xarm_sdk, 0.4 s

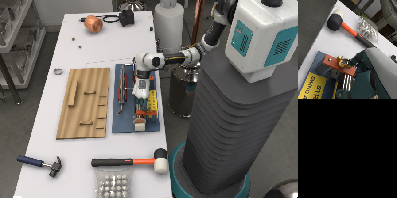R 362 -201 849, 0 0 -100, 51 86 0, 34, tips 15 15 124, 14 85 126, 7 43 74, -10 41 66, -21 39 60. Base. Camera 678 593 1870, -26 -60 -76, -92 39 0
arm.set_servo_cartesian([361.7, -200.6, 849.1, -179.9, 0.0, 149.4])
arm.set_gripper_position(301)
arm.move_thumb(14.9, 15.0, 124.5)
arm.move_index(14.1, 84.9, 125.6)
arm.move_middle(6.6, 43.3, 74.1)
arm.move_ring(-9.9, 40.6, 66.0)
arm.move_little(-21.1, 39.2, 59.9)
base.move(0.0, 0.0, 0.0)

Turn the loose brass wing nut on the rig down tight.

arm.set_servo_cartesian([358.7, -204.9, 848.6, -179.7, 0.0, 149.3])
arm.set_gripper_position(171)
arm.move_thumb(14.9, 14.7, 124.4)
arm.move_index(14.5, 72.5, 124.1)
arm.move_middle(6.6, 43.3, 74.2)
arm.move_ring(-9.9, 40.6, 65.4)
arm.move_little(-21.6, 39.1, 59.2)
